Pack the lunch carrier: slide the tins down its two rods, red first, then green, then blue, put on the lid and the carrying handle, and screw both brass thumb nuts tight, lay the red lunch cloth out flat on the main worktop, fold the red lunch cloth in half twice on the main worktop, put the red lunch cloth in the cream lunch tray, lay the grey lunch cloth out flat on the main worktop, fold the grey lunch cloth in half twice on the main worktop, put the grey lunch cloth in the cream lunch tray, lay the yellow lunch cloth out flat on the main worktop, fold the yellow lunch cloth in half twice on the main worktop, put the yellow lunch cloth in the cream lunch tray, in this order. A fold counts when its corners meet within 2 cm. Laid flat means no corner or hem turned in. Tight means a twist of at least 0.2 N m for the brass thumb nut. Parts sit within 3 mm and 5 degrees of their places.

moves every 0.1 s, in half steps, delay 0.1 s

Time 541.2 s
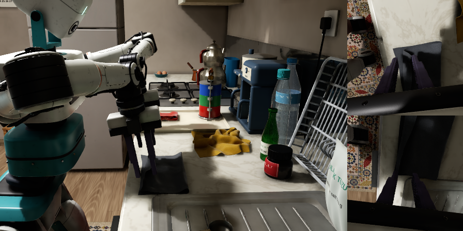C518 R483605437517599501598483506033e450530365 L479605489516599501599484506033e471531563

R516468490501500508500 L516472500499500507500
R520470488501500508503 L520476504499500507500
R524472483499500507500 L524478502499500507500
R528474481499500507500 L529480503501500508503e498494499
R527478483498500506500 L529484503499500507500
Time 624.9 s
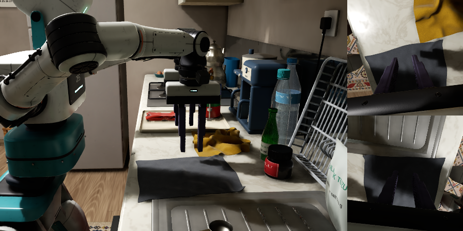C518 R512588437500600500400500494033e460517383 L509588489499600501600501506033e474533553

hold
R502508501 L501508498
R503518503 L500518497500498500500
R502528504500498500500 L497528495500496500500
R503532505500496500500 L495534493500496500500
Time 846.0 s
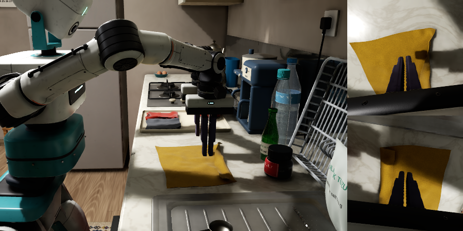C518 R525602462500600501400500494006e474520409 L523602503500600500600500506006e473533559

hold
R503504497 L501504493
R505508494498500499503 L503508487500500500504
R506512489 L505512481501500498500
R506516487500500497505 L506516477500500497505
R507520485 L505518475e505504478
R506520487 L506520479500500497500
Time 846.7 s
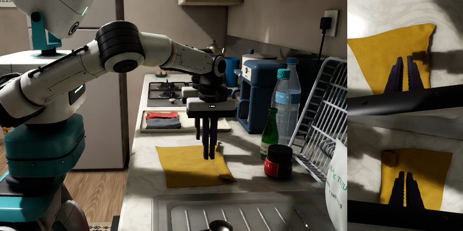C518 R526605460501600500400501494011e474521408 L524605499501600500600499506011e474535556

R506522489500500497500 L507520482
R505522491 L504522485
R503522493500500497500 L503522490501500498500
R504524495501500498503 L503524493500500497503
R503526497 L503526493
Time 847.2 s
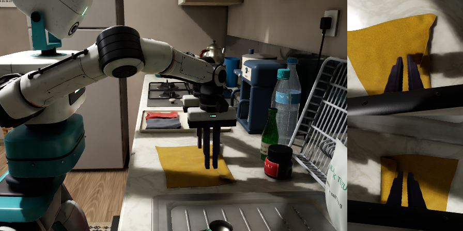C518 R528611457503600500400503494011e474523406 L525611495503600501600497506011e475537551

R504528498 L504528495500500500500
R503522500 L501524498
R500516500 L501516498
R500508500 L500508500
hold
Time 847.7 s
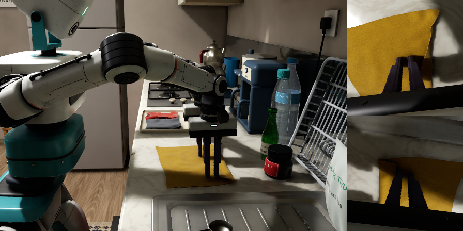C518 R528617457503600500400503494014e476526406 L526617494503600501600497506014e476541550

hold
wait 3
R500502500 L500502500
L500506500
R500504500 L500508500
R500504500 L500508500500500500497
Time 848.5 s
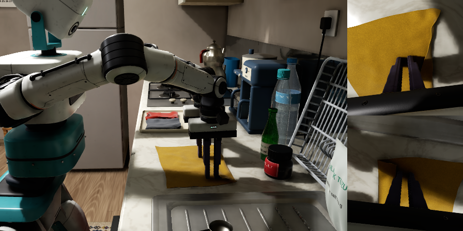C518 R528618457503600500400503494014e476526406 L526618494503600501600497506014e476541551

R500504500 L500510500
R500504500
R503504500500500500505 L503510500500500500510
R506504499 L504510501500500500505
R507506501500500500511 L507510501500500500514
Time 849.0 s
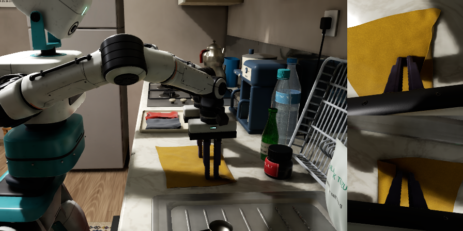C518 R528618456503600500400503494014e476527406 L526618494503600500600497506011e476541550

R509506502 L510508500
R507508501500500500506 L506508499500500500509
R508508499 L510508500
R508508499500500500506 L510510500501500498518
R510508500 L507510501
